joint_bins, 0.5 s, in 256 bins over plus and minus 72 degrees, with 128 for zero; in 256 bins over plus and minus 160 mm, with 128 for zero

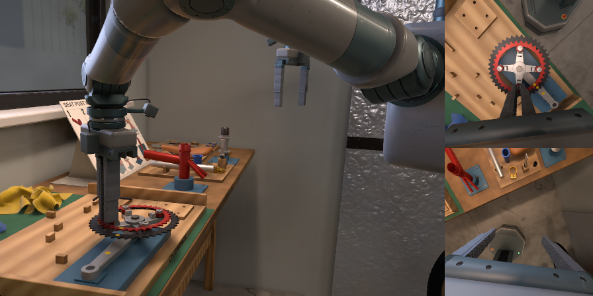R joints 111 32 -91 113 -70 92 -99, 510 -113 1087, 0 0 -100, 0 -100 0, 128. L joints -16 105 -3 108 98 -67 -76, 444 591 895, 0 0 -100, -100 6 0, 10. Torso joints 670. Camera -173 958 1158, 66 -73 -18, -73 -68 4

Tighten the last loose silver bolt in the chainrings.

128 128 128 128 128 128 128 255 131 123 130 128 125 123 47 1 128
